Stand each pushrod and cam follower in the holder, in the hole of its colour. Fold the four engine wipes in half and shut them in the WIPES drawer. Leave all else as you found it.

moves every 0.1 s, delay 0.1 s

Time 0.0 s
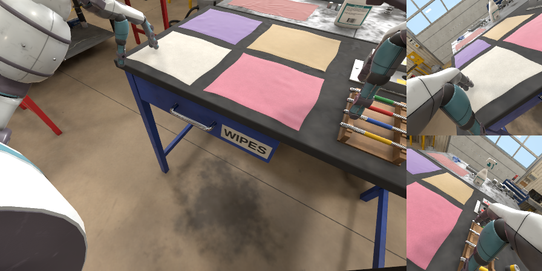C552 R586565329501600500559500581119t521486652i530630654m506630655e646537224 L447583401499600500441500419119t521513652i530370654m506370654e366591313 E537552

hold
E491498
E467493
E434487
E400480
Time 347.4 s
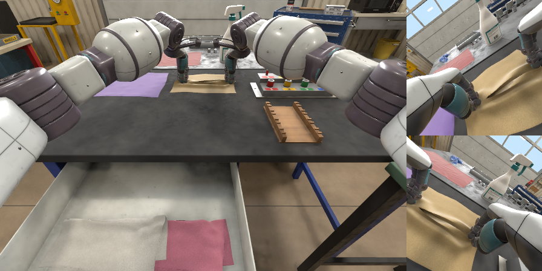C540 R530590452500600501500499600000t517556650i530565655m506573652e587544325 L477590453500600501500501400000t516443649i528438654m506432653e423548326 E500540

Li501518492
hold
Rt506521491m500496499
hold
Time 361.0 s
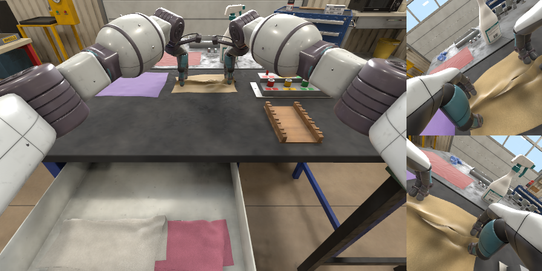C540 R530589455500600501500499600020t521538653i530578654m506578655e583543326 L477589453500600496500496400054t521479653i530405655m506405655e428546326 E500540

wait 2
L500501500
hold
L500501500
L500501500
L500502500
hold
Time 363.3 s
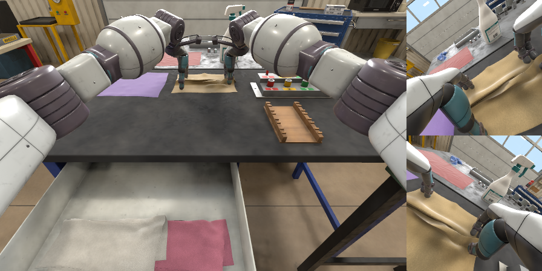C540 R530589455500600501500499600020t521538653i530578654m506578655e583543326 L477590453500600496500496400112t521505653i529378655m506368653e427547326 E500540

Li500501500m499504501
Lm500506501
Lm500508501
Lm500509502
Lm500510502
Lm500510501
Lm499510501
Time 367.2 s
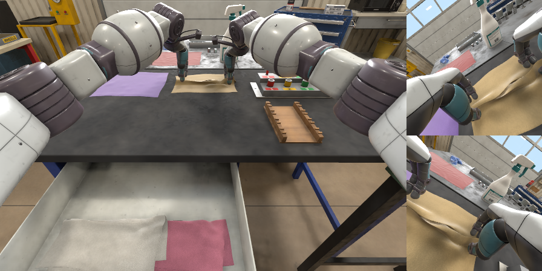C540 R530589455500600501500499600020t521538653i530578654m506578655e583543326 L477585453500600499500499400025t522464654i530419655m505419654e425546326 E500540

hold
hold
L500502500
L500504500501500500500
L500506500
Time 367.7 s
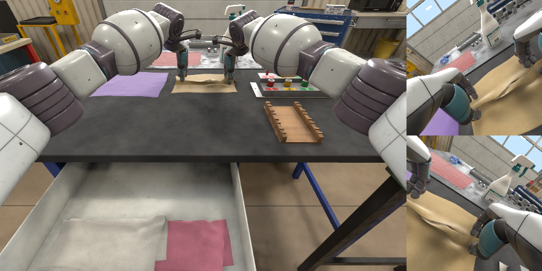C540 R530589455500600501500499600020t521538653i530578654m506578655e583543326 L477585453500600499500499400025t522465654i530419655m505419654e425546326 E500540

L499507500
L500508499
L500507499501500500500
L500505500
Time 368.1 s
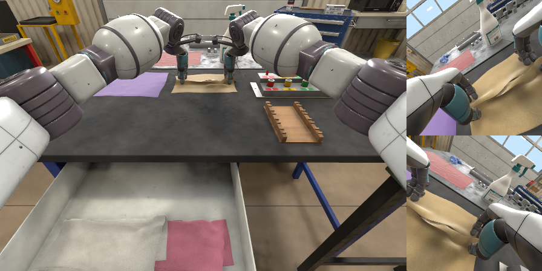C540 R530589455500600501500499600020t521538653i530578654m506578655e583543326 L477588453500600500500500400025t522465654i530419655m505419654e424548325 E500540

L500503501
L501502500
hold
hold
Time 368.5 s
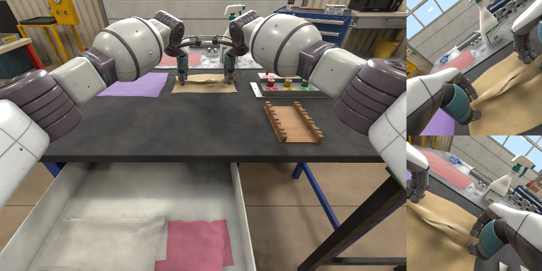C540 R530589455500600501500499600020t521538653i530578654m506578655e583543326 L477590453500600501500501400025t522465654i530419655m505419654e424549325 E500540

hold
Rt500504500i500498501m500496500 L500500500502499500500t500495500i500504500m500503501
R500501500t500505500i500497501m500494500 L500501500504500500500t500493500i500505500m500504501
Rt500505500i500496501 L500501499503500500500i500506500m500505500
Rt500505500i500494500m500494500 Lt500494500i500506500m500506500
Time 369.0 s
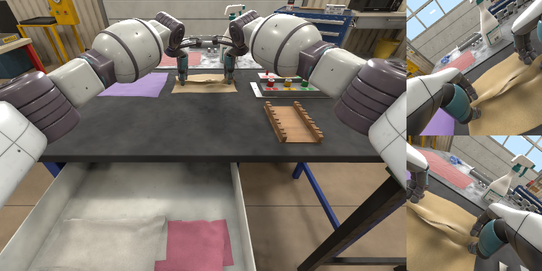C540 R530589455500600501500499600015t521541653i530577655m506575655e583543326 L477590453500600504500504400019t522461654i530422655m505421655e422550325 E500540

Rt500505500i500493500m500494500 Lt500494500i500506500m500506500
Rt500505500i500493500m500494500 L500501500t500494500i500506500m500506500
Rt500505499i500493499m500494499 Lt500494499i500506499m500506499
Rt500506499i500492499m500494499 Lt500493499i500507499m500506499
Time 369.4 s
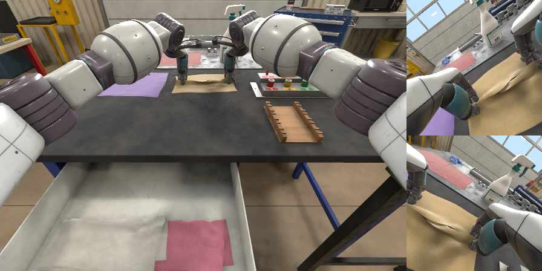C540 R530590455500600501500499600002t521546654i530569655m506568655e583544326 L477590453500600505501505400005t522454654i530429655m505429655e421550324 E500540

Rt500506500i500493499m500494500 Lt500493499i500507499m500506499
Rt500502499m500497499 Lt500498499m500506500
Rt500507498i499494498m500497499 Li500502500m501506500
Rt501513496i499490496m501494497 Li500501499m501507499
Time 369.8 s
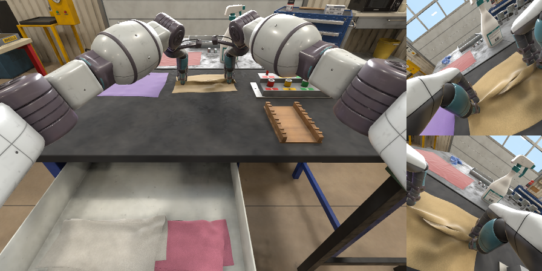C540 R530589455500600501500499600000t521545655i530566656m505565656e583543326 L477589453500600505501505400002t522455655i530432655m505433656e421550324 E500540

Rt501516496i499490497 Lt500492498i500504498m501502498
Rt501515496 Lt500488498i500507498m500502498
Lt500485496i500509497m500503497
hold
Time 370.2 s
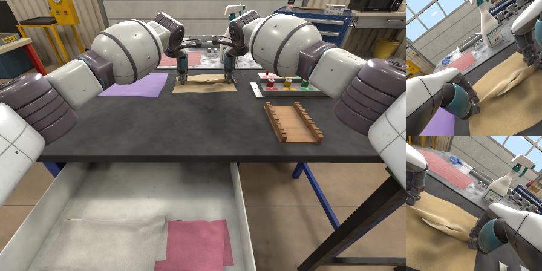C540 R530589455500600501500499600000t521546654i530566656m506565656e583543326 L477590453500600505501505400001t522454654i530431655m506434655e421550324 E500540

Li499510497
hold
R500500500
R500499500 L500499500
R500497500 L500497500
R500495500 L500495500499500500500
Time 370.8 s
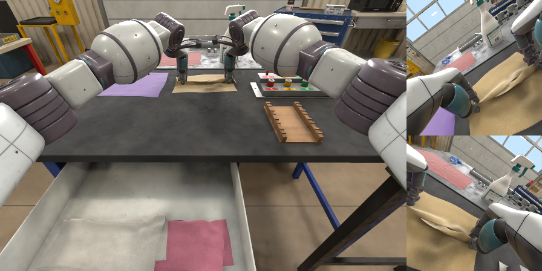C540 R530589455500600501500499600000t521546655i530565656m506565656e583543326 L477589453500600505501505400000t522452654i530432656m506434655e421550324 E500540

R499493500 L501493501498500500500
R499491500 L502491501498500500500
R499491500 L501490501
R499491500 L501490500499500500500
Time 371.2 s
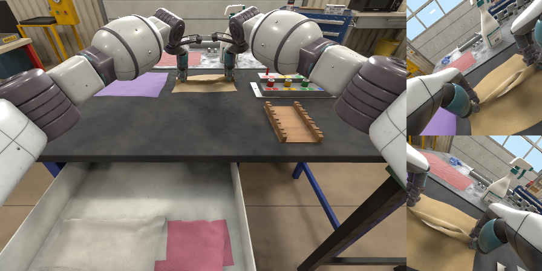C540 R529586455500600501500499600000t521546655i530565656m506565656e582542326 L477587453500600502501502400000t522452654i529433656m506434655e423548325 E500540

R499491500 L501492500
R500492500 L501493500e500492500
R500495500 L500494500
hold
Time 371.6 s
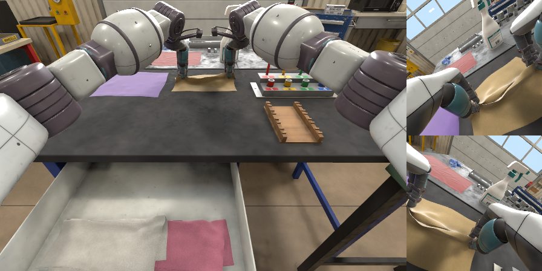C540 R529582455500600501500499600000t521546655i530565656m506565656e582540326 L478583453500600501501501400000t522451654i529433656m506436654e424545325 E500540

hold
hold
hold
R500498500 L500499500
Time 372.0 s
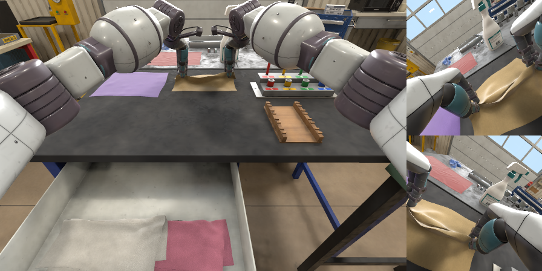C540 R529582455500600501500499600000t521546655i530565656m506565656e582540326 L478582453500600501501501400000t522451654i529433656m506436654e424544325 E500540

R500496500 L500496500
R500492499 L500492500
R500488499 L500488500
R500485499 L500485500500501500500
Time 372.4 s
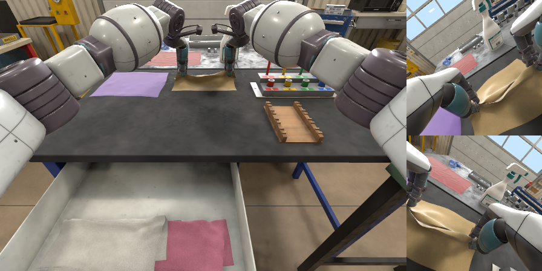C540 R529580455500600501500499600000t521546655i530565656m506565656e582539326 L478580453500600501501501400000t522451654i529433656m506436654e424544325 E500540

R500483499 L501483500499501500500
R500483498 L500483500
R500483498 L500482500
R500483497e501488500 L499483498
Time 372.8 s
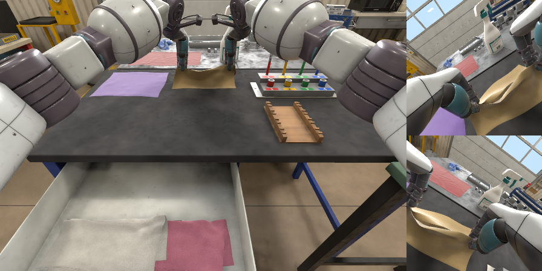C540 R529573454500600501500499600000t521546655i530565656m506565656e582536326 L478573453500600501500501400000t522451654i529433656m506436654e426540326 E500540

R500482495 L500483496
R500482492 L500482494
R500482491 L500480493
R500481489 L500481491
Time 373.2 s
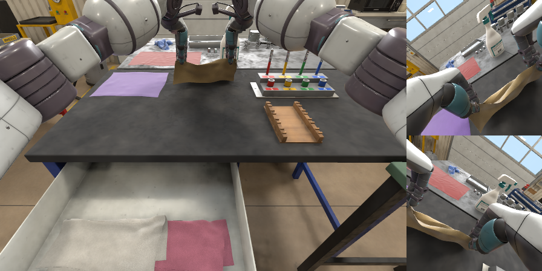C540 R529566452500600501500499600000t521546655i530565656m506565656e584532325 L478566451500600501500501400000t522451654i529433656m506436654e425537326 E500540

R500483487 L500484489
R500488483 L500488483e483494496
R500492478499500500500 L500492477
R500495472 L499495473499500500500
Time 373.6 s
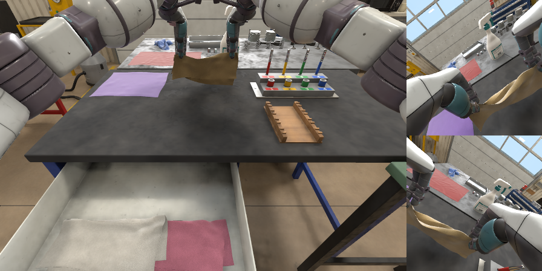C540 R529559446500600501500499600000t521546655i530565656m506565656e589529324 L478559446500600501500501400000t522451654i529433656m506436654e420534324 E500540

R499497469e527500490 L499497470
R500498469e527498489 L500498468
R500498468 L500499468
R500500468 L499501468
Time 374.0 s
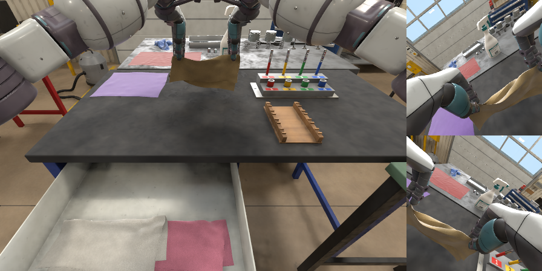C540 R529557434500600502500498600000t521546655i530565656m506565656e601529319 L478557433500600501500501400000t522451654i529433656m506436654e408536321 E500540

R500499469 L499499469e479502491
R500500468 L500501468e480501491
R499501468 L500501467e481502491
R500502468 L500502467e482504491
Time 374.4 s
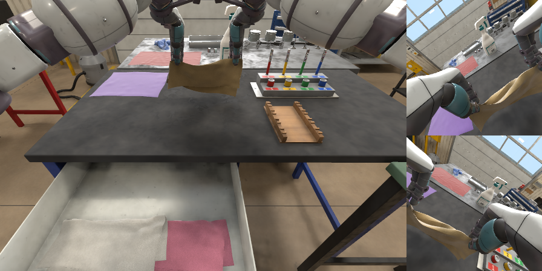C540 R529556419500600502500498600000t521546655i530565656m506565656e611530315 L478556419500600501500501400000t522451654i529433656m506436654e398538317 E500540

R500502469 L500501469e483503491
R499502469 L500502469e485503492
R500502470 L500502470e484503491
R499501474 L500502474
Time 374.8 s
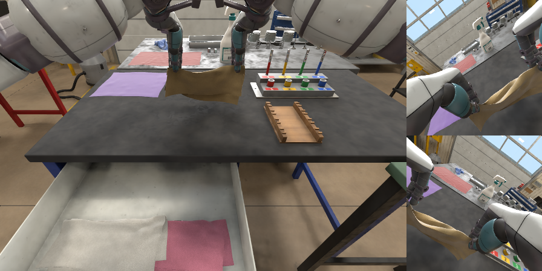C540 R529557406500600501500499600000t521546655i530565656m506565656e619531310 L478557406500600501500501400000t522451654i529433656m506436654e390539313 E500540

R500501479 L500501479
R500501487 L500501486
R500501493 L499501493
L500501498
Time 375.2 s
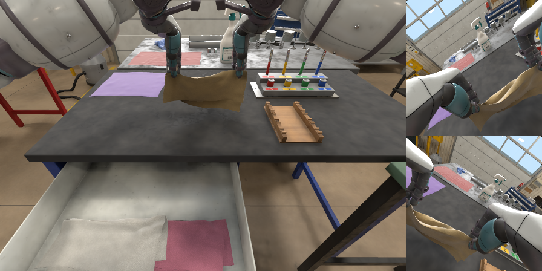C540 R529557396500600501500499600000t521546655i530565656m506565656e624532307 L478557396500600501500501400000t522451654i529433656m506436654e386540310 E500540

hold
hold
hold
hold
